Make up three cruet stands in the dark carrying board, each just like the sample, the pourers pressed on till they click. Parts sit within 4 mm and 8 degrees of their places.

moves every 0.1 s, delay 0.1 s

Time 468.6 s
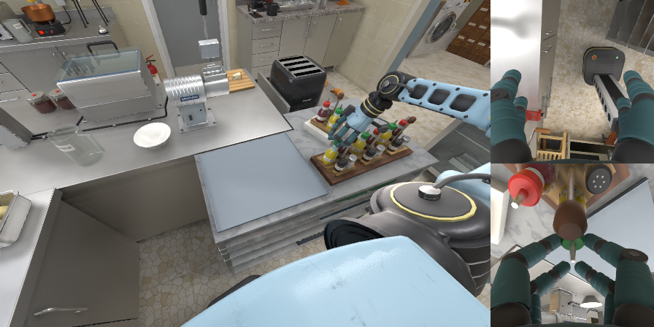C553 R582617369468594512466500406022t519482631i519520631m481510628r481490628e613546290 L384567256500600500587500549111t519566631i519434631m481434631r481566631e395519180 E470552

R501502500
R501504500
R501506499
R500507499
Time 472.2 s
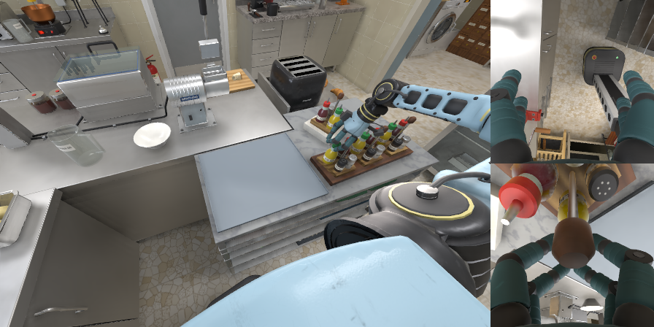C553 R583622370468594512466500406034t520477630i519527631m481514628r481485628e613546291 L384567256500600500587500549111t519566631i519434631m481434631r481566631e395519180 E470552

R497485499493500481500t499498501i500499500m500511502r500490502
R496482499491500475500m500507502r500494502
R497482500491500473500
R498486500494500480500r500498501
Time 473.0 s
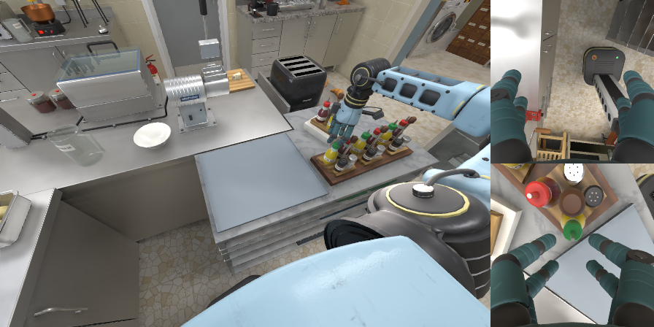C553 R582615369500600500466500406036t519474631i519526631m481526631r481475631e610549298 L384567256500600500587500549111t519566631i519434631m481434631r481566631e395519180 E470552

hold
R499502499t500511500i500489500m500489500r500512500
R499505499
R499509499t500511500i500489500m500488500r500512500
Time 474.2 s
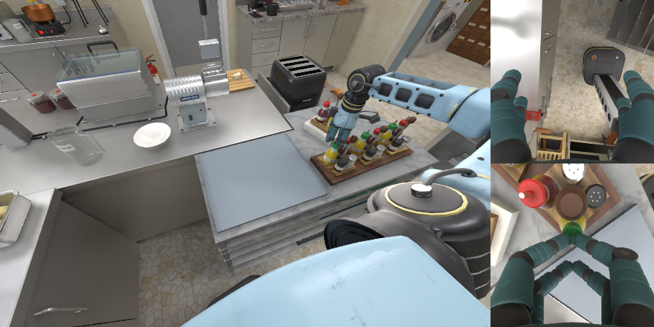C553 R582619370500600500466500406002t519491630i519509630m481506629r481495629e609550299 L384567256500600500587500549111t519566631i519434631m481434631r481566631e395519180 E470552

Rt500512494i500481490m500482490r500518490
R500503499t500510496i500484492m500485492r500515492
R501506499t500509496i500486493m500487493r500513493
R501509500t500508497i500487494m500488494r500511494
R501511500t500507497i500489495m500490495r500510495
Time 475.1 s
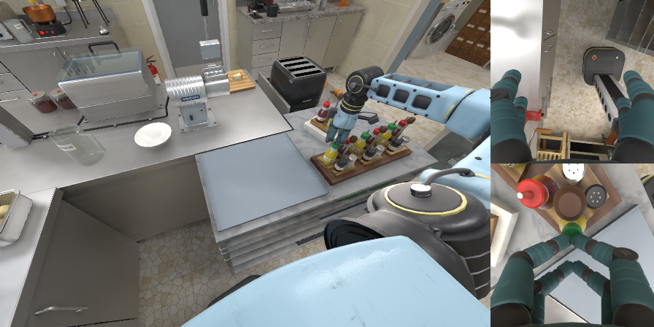C553 R583620371501600501466501406001t519491629i519508629m481506629r481495629e610551301 L384567256500600500587500549111t519566631i519434631m481434631r481566631e396519182 E470552

Rt500514494i500478489m500479488r500521488
Rt500516493i500476487m500477486r500523486
hold
Rt500515493i500477487r500522486
Rt500514493i500477488m500478487r500521487
hold
R502513501t500514494i500478489m500479488r500520488
R502518502i500478488m500478487r500521487
R502520502t500515493i500477487m500478486r500522486
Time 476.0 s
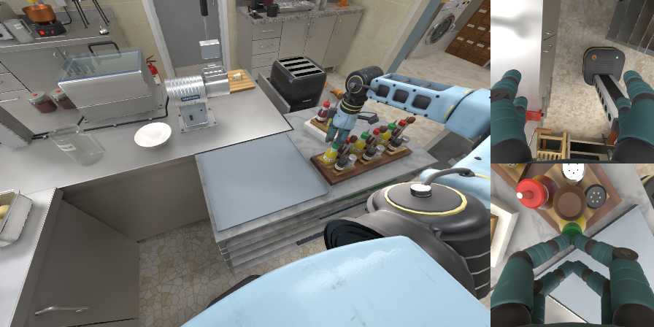C553 R583620371501600501466501406000t519492629i519508629m481506629r481496629e610551302 L385567256500600500587500549111t519566631i519434631m481434631r481566631e396519182 E470552

hold
Ri500476487m500477486
Rt500517492i500473485m500474483r500525483
R502519502499500502500t500518491i500472483m500473481r500527481
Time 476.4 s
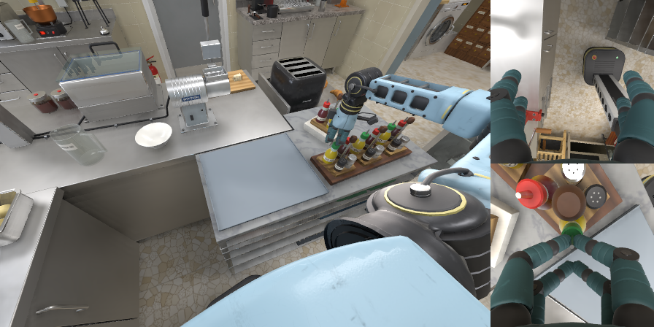C552 R583621372502600501466501406000t519492628i519508628m481506629r481496629e610551303 L385568257500600500587500549111t519566631i519434631m481434631r481566631e396519183 E470552

Rt500519490i500471482m500472480r500528480
hold
Ri500470482m500471480
R502517502t500521489i500469480m500470478r500530477
R502511501t500522488i500467478m500468476r500531475
R501505500
R501500500
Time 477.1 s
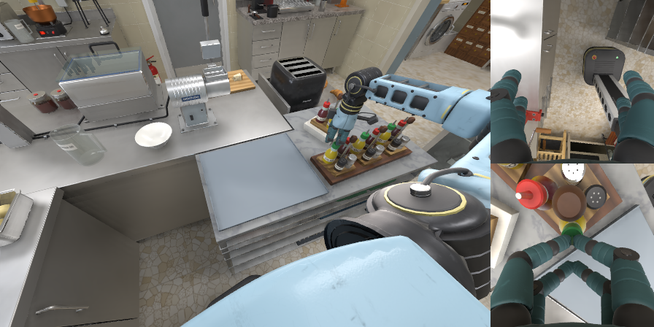C552 R583621371502600500465501406000t519492628i519508628m481506629r481496629e610551303 L385567257500600500587500549111t519566631i519434631m481434631r481566631e396519182 E470552

R500496499r500531476
R500496499
Rt500520489i500469479m500470478r500529478
R500497498t500519490i500470481m500472481r500527481
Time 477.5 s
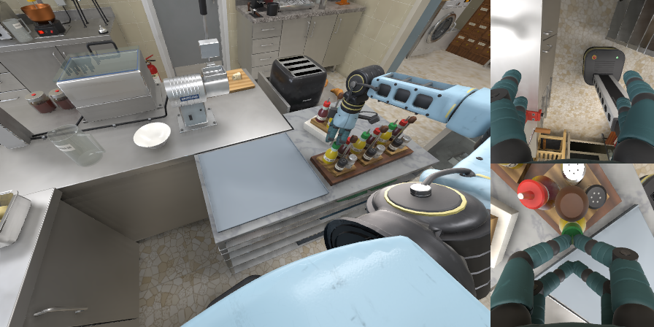C553 R582620370501600500466500406000t519492628i519508629m481506629r481496629e609550300 L384567256500600500587500549111t519566631i519434631m481434631r481566631e395519180 E470552

Rt500517491i500472483m500474483r500525483
Rt500516492i500474485m500476485r500524485
Rt500515493i500476486m500478486r500522486
Rt500514494i500478487m500479488r500520488
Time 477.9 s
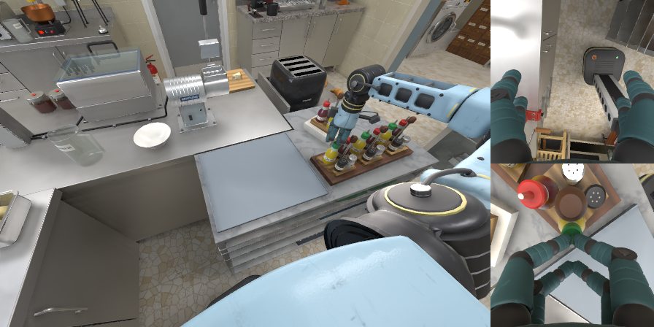C553 R582619370500600500466500406000t519492629i519508629m481506629r481496629e609550299 L384567256500600500587500549111t519566631i519434631m481434631r481566631e395519180 E470552

Rt500513494i500479489m500481489r500519489
Rt500512495i500481490m500483491r500517490
Rt500508497i500487494m500488494r500512494
Rt500503499i500495498m500496498r500504498
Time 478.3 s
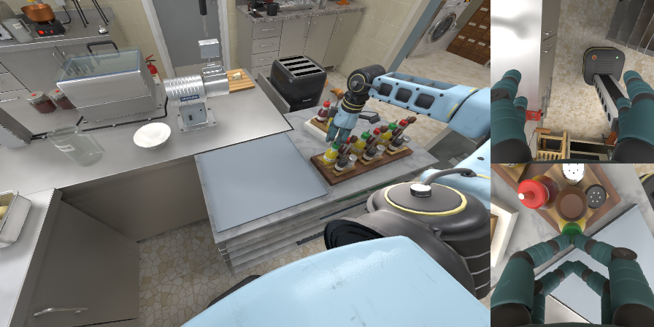C553 R582620369500600500466500406001t519491630i519508630m481506629r481496629e609550299 L384567256500600500587500549111t519566631i519434631m481434631r481566631e395519180 E470552

R500498499t500499500i500501500m500501500r500499500
R500497499t500497500i500503500m500503500r500497500
Rt500495500i500504500m500504500r500495500
R500497498t500481500i500518500m500517501r500481501
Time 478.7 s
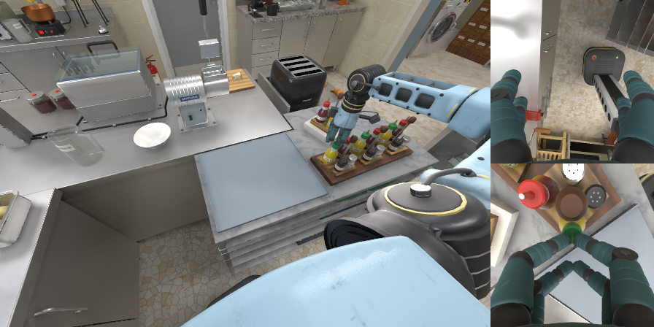C553 R582619370500600500466500406005t519490630i519510630m481508630r481494630e609550299 L384567256500600500587500549111t519566631i519434631m481434631r481566631e395519180 E470552

R500495498t500471501i500529501m500529502r500469502
R500488499t500473501i500528501m500530501r500469501
R498477499m500522500r500478500
R491460497
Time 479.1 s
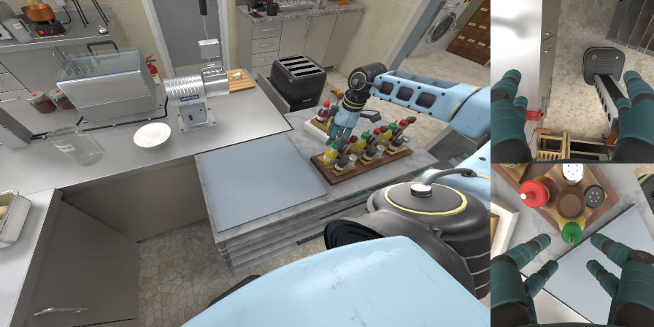C553 R582618369500600500466500406053t519464631i519533631m481531632r481469632e610549299 L384567256500600500587500549111t519566631i519434631m481434631r481566631e395519180 E470552

R480446494r500494500
R465440491i500502500
R453442489
R448451488
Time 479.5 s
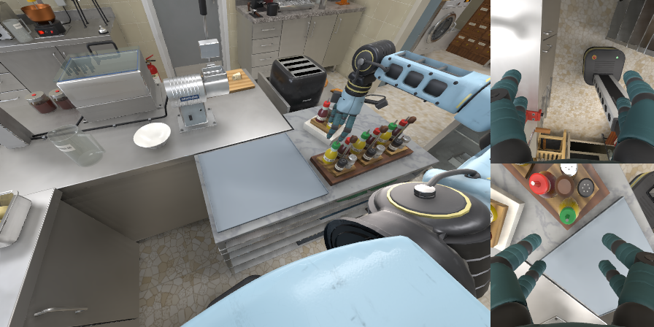C553 R575600368500600500466500406069t519457631i519542631m481542631r481457631e609549300 L384567256500600500587500549111t519566631i519434631m481434631r481566631e395519180 E470552

R451461489
R462477491
R473490493
hold
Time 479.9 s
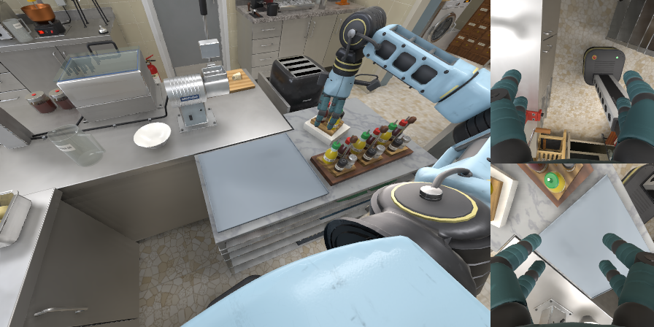C553 R561589366500600500466500406069t519457631i519542631m481542631r481457631e606553306 L384567256500600500587500549111t519566631i519434631m481434631r481566631e395519180 E470552

R494500497
hold
hold
hold
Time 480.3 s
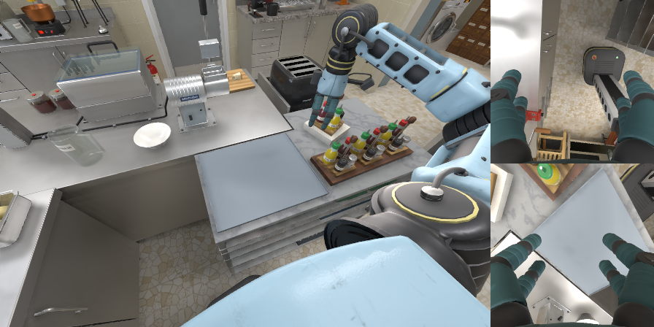C553 R558589365500600500466500406069t519457631i519542631m481542631r481457631e604554307 L384567256500600500587500549111t519566631i519434631m481434631r481566631e395519180 E470552

hold
hold
hold
hold
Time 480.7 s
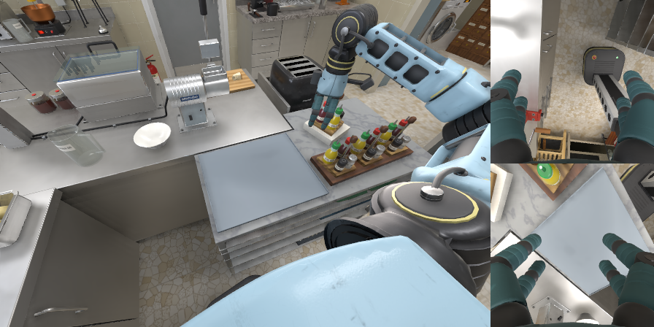C553 R558589365500600500466500406069t519457631i519542631m481542631r481457631e605554307 L384567256500600500587500549111t519566631i519434631m481434631r481566631e395519180 E470552

hold
hold
hold
hold
